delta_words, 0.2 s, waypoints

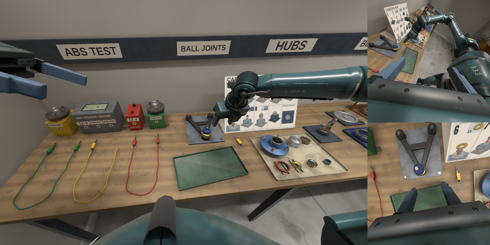R 162 371 417, -7 95 31, 98 0 21, 60. L -211 102 218, 91 40 6, 19 -30 -94, 110. Base. Camera 540, 0 66 75, 100 0 0

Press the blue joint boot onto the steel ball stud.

R right 18 up 11 near 24 tipaway 0 L right 0 B500500500
